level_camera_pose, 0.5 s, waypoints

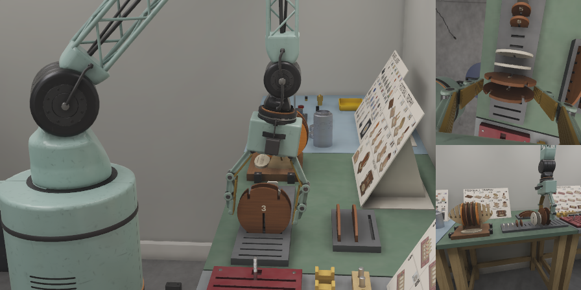R 89 647 1526, -14 99 2, 98 14 -14, 142. Base. Camera 700, -1 29 96, 100 3 0
R522662631486599502598514486142 B500500500

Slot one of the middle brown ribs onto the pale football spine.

R522661631486599502598514486119
